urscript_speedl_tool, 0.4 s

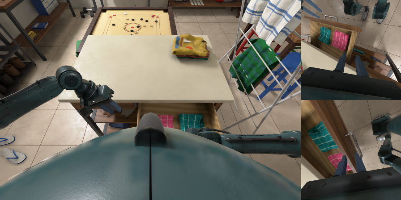R 143 570 170, -6 96 26, -20 25 -95, 25. L -145 483 288, 46 89 -1, -89 46 0, 28. Base. Head 0 55. Camera 1351, 0 82 57, 100 0 0

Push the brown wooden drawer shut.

speedl(in_tool([0.016, 0.064, 0.048, 0.06, -0.13, -0.46]), a=5) # right
rq_move(197) # right
speedl(in_tool([0.000, 0.000, 0.000, 0.00, 0.00, 0.00]), a=5) # left
rq_move(190) # left
set_base([0.000, 0.000, 0.000])
set_head([0.00, 0.00])
